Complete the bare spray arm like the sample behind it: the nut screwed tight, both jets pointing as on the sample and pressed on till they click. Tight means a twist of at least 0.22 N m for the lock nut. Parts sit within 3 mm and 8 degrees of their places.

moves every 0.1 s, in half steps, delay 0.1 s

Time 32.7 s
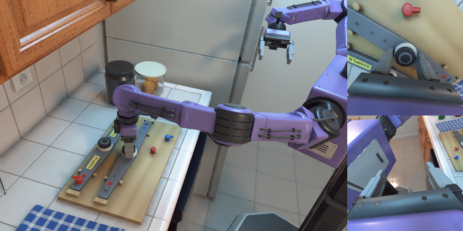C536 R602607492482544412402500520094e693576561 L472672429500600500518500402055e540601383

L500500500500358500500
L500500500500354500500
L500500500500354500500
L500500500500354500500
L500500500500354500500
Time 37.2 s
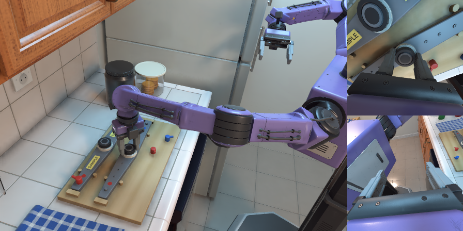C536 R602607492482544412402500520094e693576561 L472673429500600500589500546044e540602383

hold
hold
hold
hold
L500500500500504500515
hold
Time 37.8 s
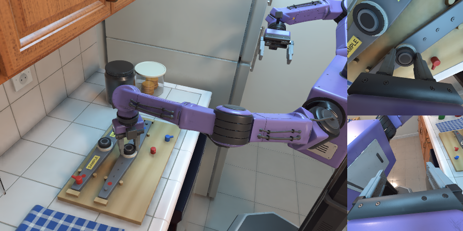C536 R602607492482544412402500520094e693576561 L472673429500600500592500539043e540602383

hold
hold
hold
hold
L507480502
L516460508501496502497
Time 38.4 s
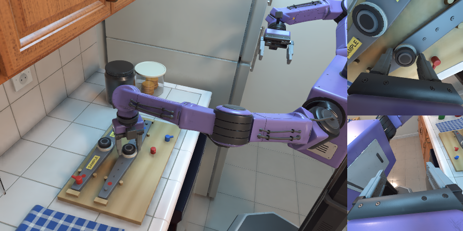C536 R602607492482544412402500520094e693576561 L472673429500600500593500538058e540602383

L544438525506470508500
L574430539511438514492
L599438553517408520500
L611454559521392522493
L615474561527386520500
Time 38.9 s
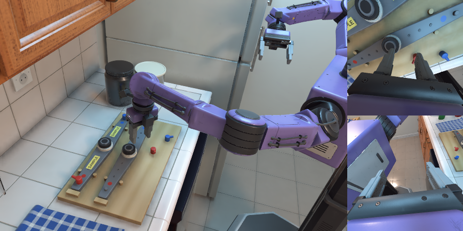C536 R602607492483544412402500520094e693576561 L485661436489599505570504571041e546600370

L615490564532384519500
L611504562534394515500
L602514556534408512500
L578524541526434508500
L552526526518460504500
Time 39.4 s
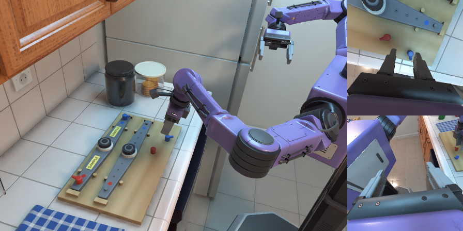C536 R602607492483544412402500520094e693576561 L506661448472595512508490599041e550605362

L525520514508480501500
hold
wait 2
L501500502
hold
L497506502498500494500
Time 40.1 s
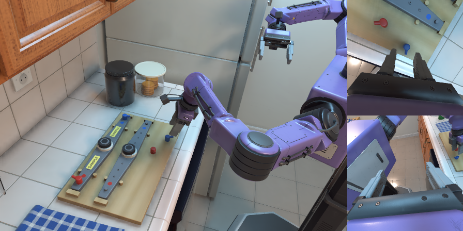C536 R602607492482544412402500520094e693576561 L510663450470594513500486599041e550606362

L490518507494500485500
L483534510488500474500
L478548514481500462500e461476574
L481556514481500457500e459482583
L485558514483498460500
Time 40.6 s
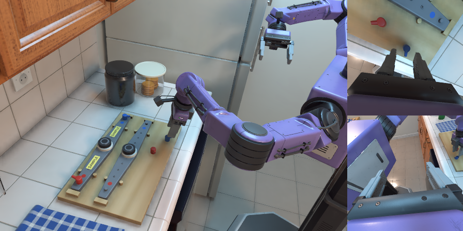C536 R602607492482544412402500520094e693576561 L507669451484599506498493600041e544602372

L492552509490498473500
L497540502
L500526500498500494500
hold
L500506500500500500460
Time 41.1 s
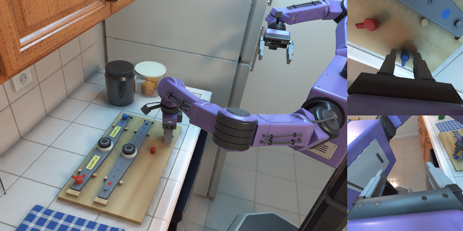C536 R602607492482544412402500520094e693576561 L506677453500600500497500600041e541602379

hold
hold
hold
hold
hold
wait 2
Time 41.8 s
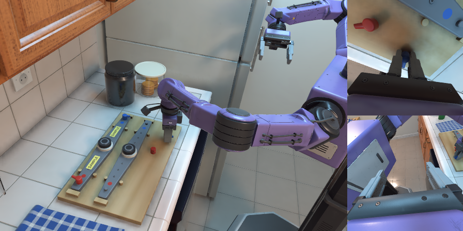C536 R602607492482544412402500520094e693576561 L506678453500600500497500600019e541602379

L497486502
L492470506500502500500
L474448522500512500500
L453434540500522500500
L430432560500534500500
L417440572500540500500
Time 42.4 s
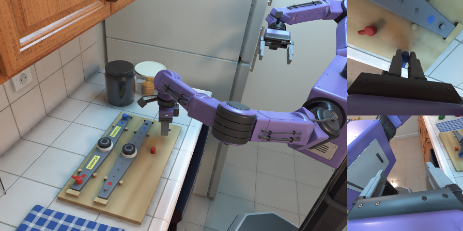C536 R602607492482544412402500520094e693576561 L501670456500600500503500600019e541600382

L413458574500540500500
L419476568501536502500
L438496551501524502500
L459508533
L479514516
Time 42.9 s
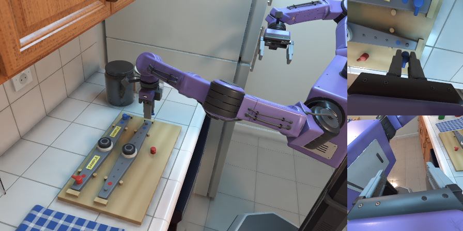C536 R602607492482544412402500520094e693576561 L486664469501600500527500596019e538597403

L491512504
hold
hold
hold
hold
L503514500500502500500
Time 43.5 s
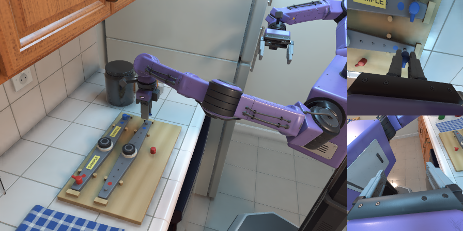C536 R602607492482544412402500520094e693576561 L484666470500600500528500596019e537599407

L504526499
L504534499
L503532498500502500500
L502526499
L502522499
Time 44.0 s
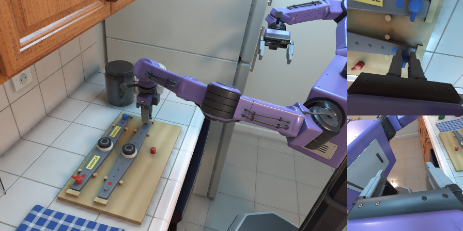C536 R602607492482544412402500520094e693576561 L484671470500600500529500596019e537601406

L500518500
L500516500
hold
hold
hold
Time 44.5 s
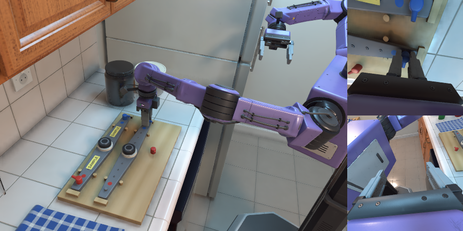C536 R602607492482544412402500520094e693576561 L484674470500600500529500596019e536602406

L500506500
L500512500
L500516500
L500522500
L500528500
L500532500
hold
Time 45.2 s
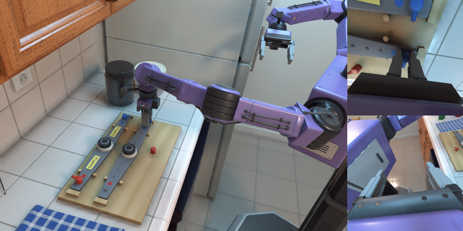C536 R603607492482544412402500520094e693576561 L484674470499600500529500596019e536603407

hold
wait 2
L500522500
L500512500
L500504500
L501496502
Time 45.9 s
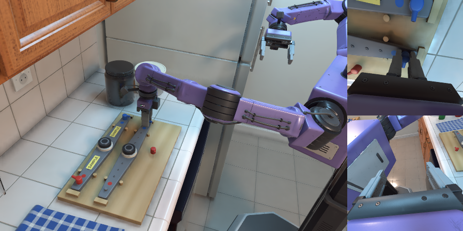C536 R603607492482544412402500520094e693576561 L484674470499600500529500596019e536603406

L501494502
hold
hold
hold
hold
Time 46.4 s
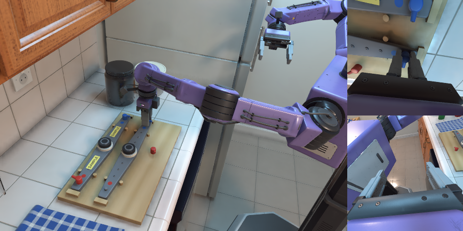C536 R602607492482544412402500520094e693576561 L484674470500600500529500596019e536602407

hold
L500500500
L500502500498500501515
L500504500
hold
L502502499500500500500
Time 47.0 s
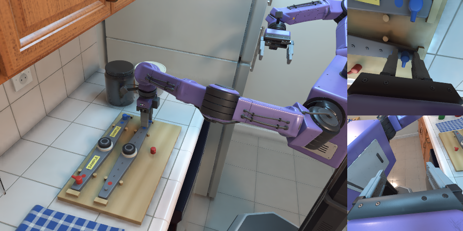C536 R602607492482544412402500520094e693576561 L484674470500600500529500596034e536602407

hold
hold
L500500500
hold
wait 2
L502482496
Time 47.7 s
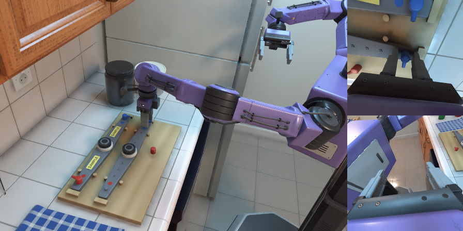C536 R602607492482544412402500520094e693576561 L484674470500600500529500596034e536602406

L504462489500494500500
L509442476502468506500
L515436459504436509500
L519444446507408512500
L522454439510394513503
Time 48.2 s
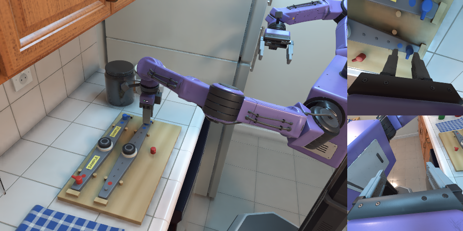C536 R602607492483544412402500520094e693576561 L486666466497600501510499599034e537599401

L523468438512388513500
L523476440515386514500
L523484440520386513500
L523488440521386512500
L523492438524386509500
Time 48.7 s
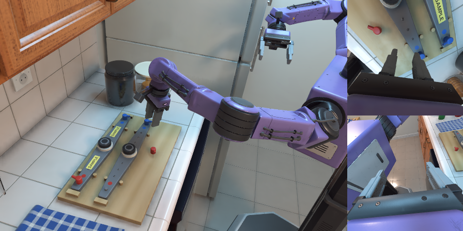C536 R602607492483544412402500520094e693576561 L491660453484599505433485573037e543598378

L523496438527386510503
L524502435529388509500
L524506435532390509500
L524512435530398507500
L523516440529410506500
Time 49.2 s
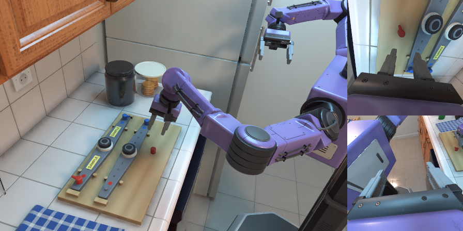C536 R602607492483544412402500520094e693576561 L495660440472596508404472502040e550607361

L518522454522434503500
L513524470514458502500
L506518485
L504510495503492500500
hold
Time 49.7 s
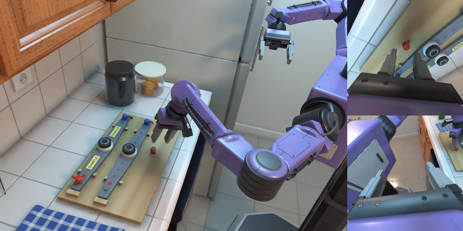C536 R602607492482544412402500520094e693576561 L498663434468594508409472470040e555614355

hold
hold
L491512502497500490500
L482526503493500478500
L474544505490500463500
L472552506487500455500
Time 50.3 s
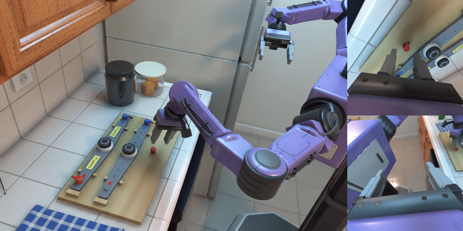C536 R602607492482544412402500520094e693576561 L497665434472596508408475470040e554612356

L476556505489500456500
L484556505491500464500
L492546503495500476500
L496534501
L500518500
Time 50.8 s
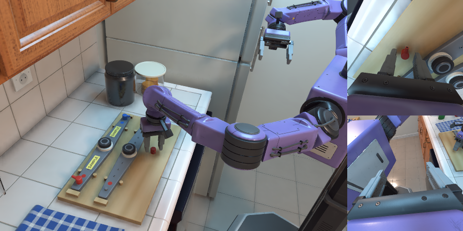C536 R602607492482544412402500520094e693576561 L493676435499600500404499471040e544606371

L500510500500500500460
hold
hold
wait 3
L496486495
L492468489500504500500
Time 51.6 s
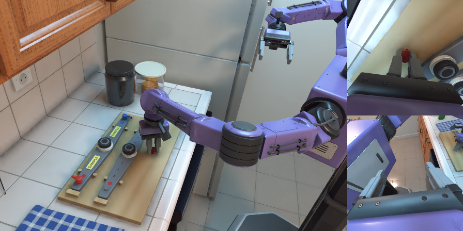C536 R602607492482544412402500520094e693576561 L493678435500600500404500471019e544606371

L475446466500524500500
L461436444500550500500
L451440427500582500500
L446450421500604500500
L444464422500618500500
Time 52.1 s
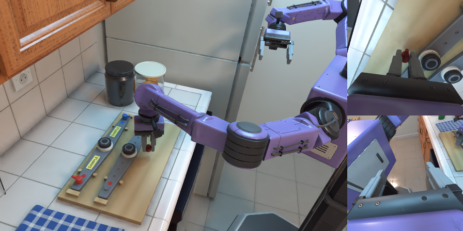C536 R602607492482544412402500520094e693576561 L488669428500600500400500492019e546604368

L444472425498624501500
L445480426498624501500
L448482427498624501500
L448486427500624500500
L447488425500626500500
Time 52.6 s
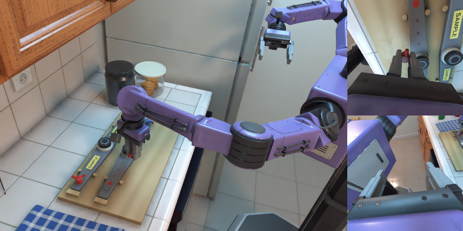C536 R602607492482544412402500520094e693576561 L477663412500600500426500568019e547603367

L444494422500626500500
L442498419500624503500
L442504419500612503500
L444508422500596503500
L456514438498564501500
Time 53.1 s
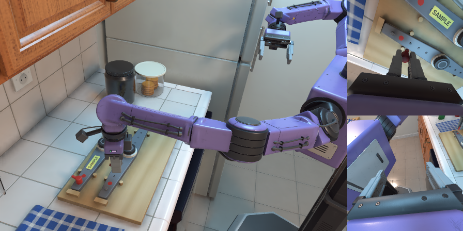C536 R602607492482544412402500520094e693576561 L466662397500600500502500600019e545602371

L468518457
L480516477
L492512489
L498506497
hold
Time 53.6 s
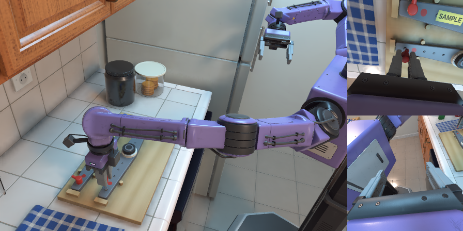C536 R602607492482544412402500520094e693576561 L459665388500600500530500596019e542604376

hold
hold
L501514502502498499500
L502526503
L504534502
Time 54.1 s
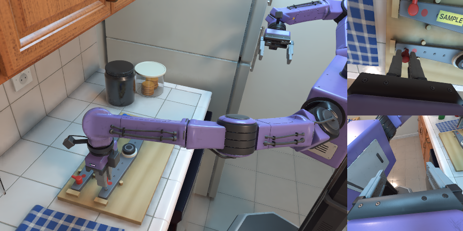C536 R602607492482544412402500520094e693576561 L459667388500600500529500596019e542605376

L501532502500498500500
L502526499
L500520500
L500518500
L500516500
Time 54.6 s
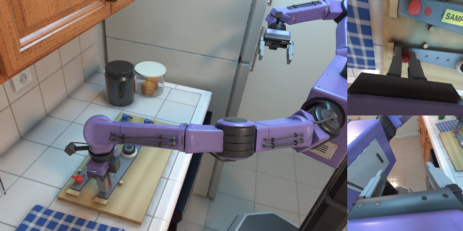C536 R602607492482544412402500520094e693576561 L459672388500600500528500596019e542607376

hold
L500506500
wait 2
L500506500
L500510500
L500516500
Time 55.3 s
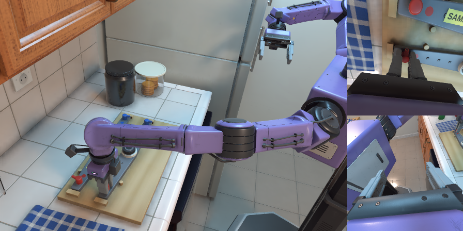C536 R602607492482544412402500520094e693576561 L459674388500600500528500596019e541607376

L500522500
L500528500
L500532500
hold
hold
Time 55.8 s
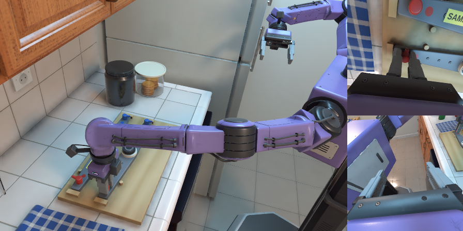C536 R603607492482544412402500520094e693576561 L459674388498600500528501596019e541608376

hold
L502522499
L502512499
L500504500
L500496500
L500494500
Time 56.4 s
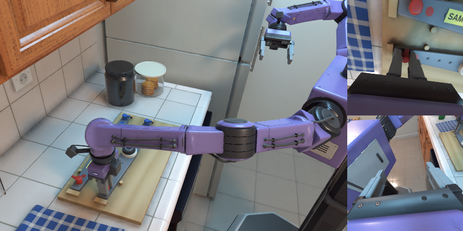C536 R602607492482544412402500520094e693576561 L459674388500600500528500596019e542607376

hold
hold
hold
hold
hold
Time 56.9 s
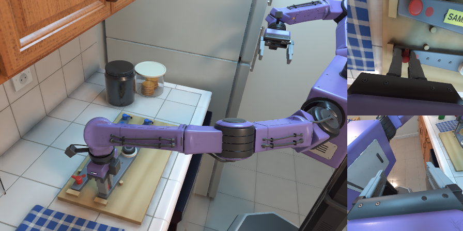C536 R602607492482544412402500520094e693576561 L459674388500600499528501596019e541607376

L501502502
L501504502503500500515
hold
hold
L502500499500500500500
